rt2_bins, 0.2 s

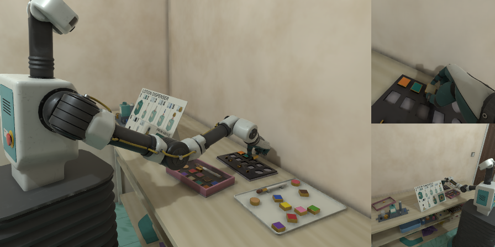R 770 -274 42, 24 30 -92, 95 -29 15, 13, tips 15 27 124, 15 64 125, 6 45 63, -10 43 56, -22 42 51. Base. Camera -221 -853 534, 67 68 -30, 72 -70 1

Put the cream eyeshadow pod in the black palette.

0 127 127 125 128 131 126 255 128 128 128 128 128 128 128 128 128 128 128 128 128 128 128 128 128 128
